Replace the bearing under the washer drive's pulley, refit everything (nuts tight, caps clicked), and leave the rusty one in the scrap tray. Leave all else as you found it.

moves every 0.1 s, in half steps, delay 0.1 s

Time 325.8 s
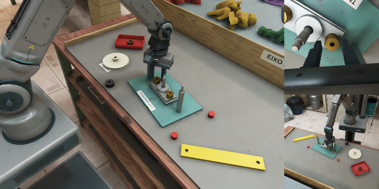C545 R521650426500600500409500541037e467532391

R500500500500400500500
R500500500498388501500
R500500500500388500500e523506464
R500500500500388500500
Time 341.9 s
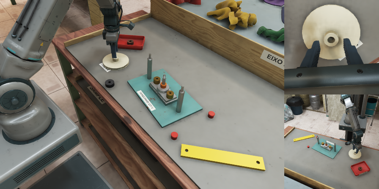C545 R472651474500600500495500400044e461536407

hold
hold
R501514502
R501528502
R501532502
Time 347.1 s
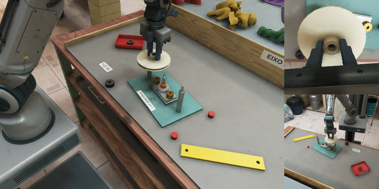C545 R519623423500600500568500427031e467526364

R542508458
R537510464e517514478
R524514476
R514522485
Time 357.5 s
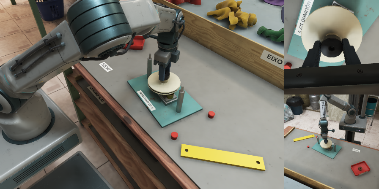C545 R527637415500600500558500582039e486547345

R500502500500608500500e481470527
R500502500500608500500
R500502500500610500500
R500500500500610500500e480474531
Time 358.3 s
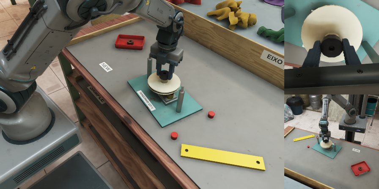C545 R527637415500600500579500439039e477535358

R500500500502608501500
R500500500502608499500
R498500501502610501500
R498500501502610501500e486490525
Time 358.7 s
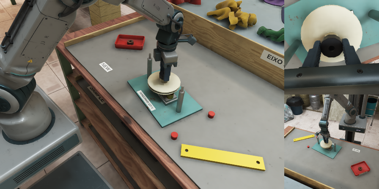C545 R527637415500600499501499400039e472530367

R498500501502608499500
R498500501502608499500
R501500502502608499500
R501500502502608499500e488494522
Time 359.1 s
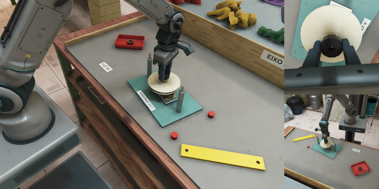C545 R527637415500600499435499424039e469529372

R501500502502608499500
R501500502502608499500
R501500502502608499500
R501500502501608498500
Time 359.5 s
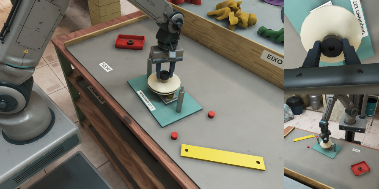C545 R527637415499600499400499504039e466527380

R501500502501602498500e487496520
R501500502501564498500
R502500501501524498500
hold
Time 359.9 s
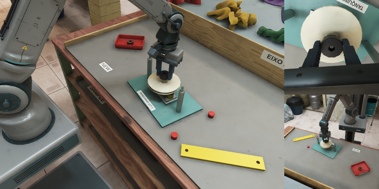C545 R527637415499600499418500558039e464527383

hold
R502500501501498498510
R502500501501498498509
hold
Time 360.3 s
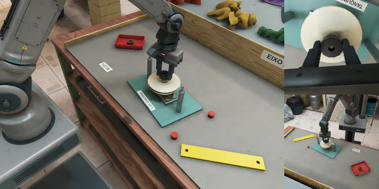C545 R527637415500600500419500559049e464527383

hold
R500498500500492500500
R500500500500454500500
R500500500500414500500
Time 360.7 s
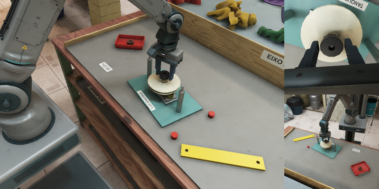C545 R527637415500600500416500554048e464527382

R499500498500396500500
R500500500500392500500e514504469
R498500501500392500500
R500500500500392500500
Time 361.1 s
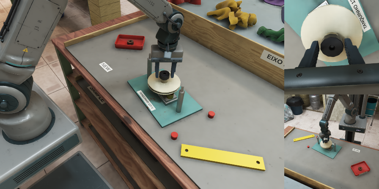C545 R527637415500600500402500480048e467528376

R500500500500392500500
R500500500500392500500e518508468
R500500500499392498500
R500500500499392498500
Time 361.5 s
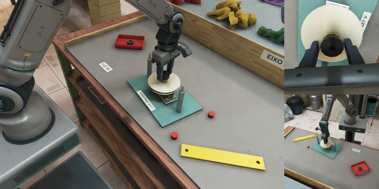C545 R527637415500600500438500421048e470529371

R498500501500392500500e520514467
R500500500500392500500
R501500498500392500500
R498500501500392500500e520518467
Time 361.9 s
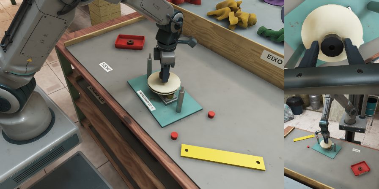C545 R527637415500600500514500401048e473531364

R498500501500392500500
R502500499499392498500
R500500500499390498500e521522467
R500500500500390500500
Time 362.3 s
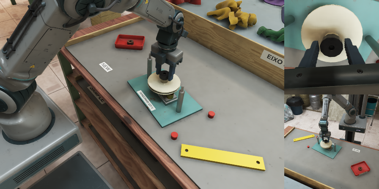C545 R527637415500600500587500450048e478536356

R499502498498392501500
R500502500499392498500e520528469
R499500502499392498500
R499500498500392500500
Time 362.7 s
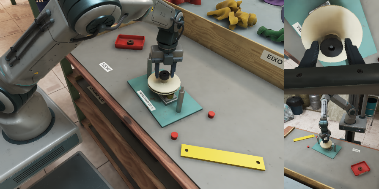C545 R527637415500600500596500528048e483542349

R500500500500392500500e520534469
R500500500500392500500
R500500500500392500500
R500500500499400498500e518534476
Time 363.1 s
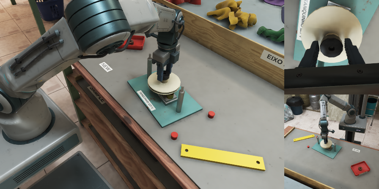C545 R527637415500600500555500584048e486547344

R500500500499436498500
hold
hold
R498500501500500500460
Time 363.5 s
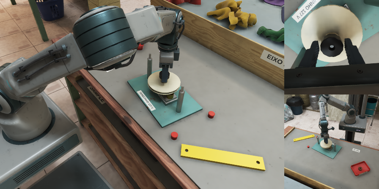C545 R527637415500600500509500600048e488552341

R500500500500500500460
R500500500500500500460
hold
R500500500500508500500
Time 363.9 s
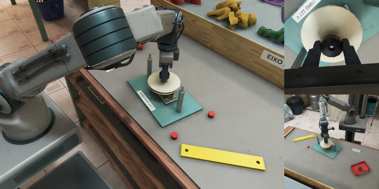C545 R527637415500600500509500600039e488552341

R500500500501546502500
R500500500501586502500
R500500500501604502500e483468522
R500500500501608502500
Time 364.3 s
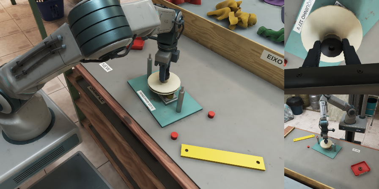C545 R527637415500600500549500587039e486548344

R500500500501608502500
R500500500502608501500e480472525
R500500500502608501500
R500500500502610501500e481476527
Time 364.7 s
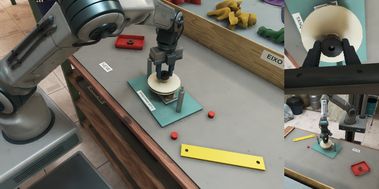C545 R527637415500600499597500525039e482541350

R500500500502610501500
R500500500502608501500
R500500500502608499500e483478528
R500500500502608501500
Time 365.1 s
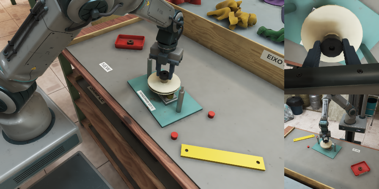C545 R527638415500600499585500447039e478536357

R500498500502608501500
R500498500502608499500
R500498500502608499500e483486526
R500498500502608499500
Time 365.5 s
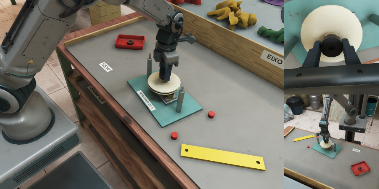C545 R527638415500600499521499402039e474532364

R500498500502608499500
R500498500502610499500
R500498500502610499500e485490525
R501498502502608499500
